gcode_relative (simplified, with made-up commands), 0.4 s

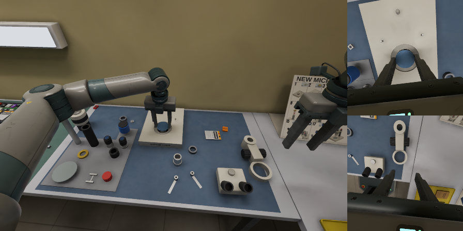R 460 -342 214, 0 0 -100, 0 -100 0, 60. L 669 107 52, 10 0 -99, 0 -100 0, 56. Base. Camera 140 6 579, 75 7 -66, 9 -100 0

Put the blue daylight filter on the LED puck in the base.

T2 G91 G1 X0.9 Y0.1 Z-8.8 A0.0 B0.0 C0.0 S45.8
